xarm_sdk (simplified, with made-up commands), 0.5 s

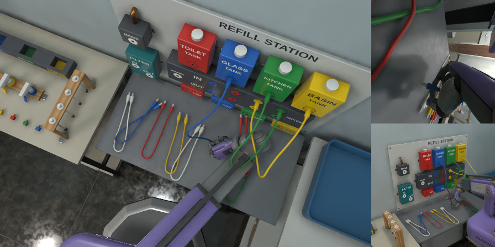R 570 -175 777, 48 56 -67, -86 44 -25, 0, tips 16 36 105, 19 57 103, 7 32 75, -8 28 68, -16 30 59. Base. Camera 308 -129 2017, 25 6 -97, 23 -97 -1
arm.set_servo_cartesian([569.7, -174.5, 776.7, -159.8, 44.0, -102.6])
arm.set_gripper_position(0)
arm.move_thumb(15.6, 35.8, 105.4)
arm.move_index(19.3, 57.1, 103.0)
arm.move_middle(7.1, 32.0, 74.8)
arm.move_ring(-8.0, 28.1, 68.5)
arm.move_little(-16.1, 29.8, 59.1)
base.move(0.0, 0.0, 0.0)

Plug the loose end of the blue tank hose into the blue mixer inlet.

arm.set_servo_cartesian([508.8, -119.1, 783.6, -178.0, 21.5, -99.3])
arm.move_thumb(21.3, 61.8, 83.6)
arm.move_index(25.6, 33.9, 81.8)
arm.move_middle(7.0, 32.5, 70.6)
arm.move_ring(-8.0, 28.1, 64.5)
arm.move_little(-16.2, 31.0, 57.1)
